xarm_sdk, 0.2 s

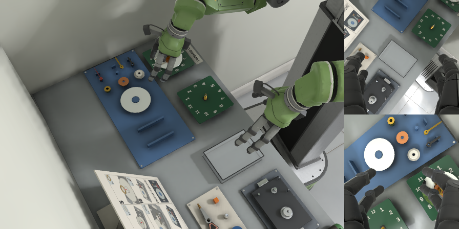R 475 -166 93, 39 -1 -92, -40 -90 -16, 82, tips 18 -53 147, 18 45 147, -18 43 147, -18 -43 147. L 346 164 212, 31 -29 -91, -71 -70 -2, 126, tips 18 74 147, 18 -74 147, -18 -74 147, -18 74 147. Base. Camera 718 499 1054, -20 -45 -87, -92 39 1
right.set_servo_cartesian([475.3, -166.0, 93.1, -170.4, -21.0, -27.4])
right.set_gripper_position(552)
right.move_thumb(18.4, -53.2, 146.6)
right.move_index(18.4, 44.8, 146.8)
right.move_middle(-18.4, 43.2, 146.7)
right.move_ring(-18.4, -43.0, 146.6)
left.set_servo_cartesian([346.1, 164.0, 212.4, -178.9, -24.7, -45.7])
left.set_gripper_position(850)
left.move_thumb(18.4, 74.0, 146.6)
left.move_index(18.4, -74.1, 146.5)
left.move_middle(-18.4, -74.1, 146.5)
left.move_ring(-18.4, 74.1, 146.5)
base.move(0.0, 0.0, 0.0)

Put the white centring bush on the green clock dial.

right.set_servo_cartesian([500.3, -195.1, 88.2, -174.9, -29.0, -12.9])
right.set_gripper_position(429)
right.move_thumb(18.4, -44.2, 146.6)
right.move_index(18.4, 32.8, 146.8)
right.move_middle(-18.4, 31.2, 146.7)
right.move_ring(-18.4, -31.0, 146.6)
left.set_servo_cartesian([346.4, 164.1, 212.3, -178.9, -24.7, -45.7])
base.move(0.1, 0.0, 0.0)
